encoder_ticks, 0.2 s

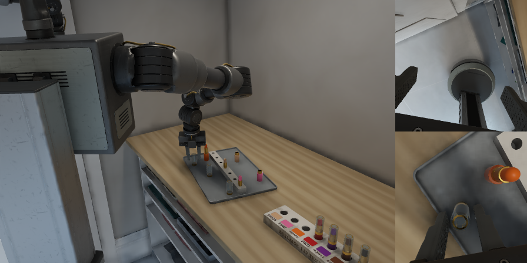R joints 69 37 -97 89 -63 -23 134, 540 -278 44, 17 1 -98, 7 -100 0, 34. L joints 130 21 -129 85 -71 39 147, 578 257 435, 0 0 -100, 0 -100 0, 110. Torso joints 878. Camera -712 -467 675, 92 12 -38, 11 -99 -5
2837,2472,946,3066,1335,1783,3570,34,3531,2293,575,3016,1236,2489,3719,110,878

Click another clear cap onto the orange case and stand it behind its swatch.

2837,2472,946,3065,1336,1783,3569,0,3531,2292,575,3016,1236,2489,3719,110,878
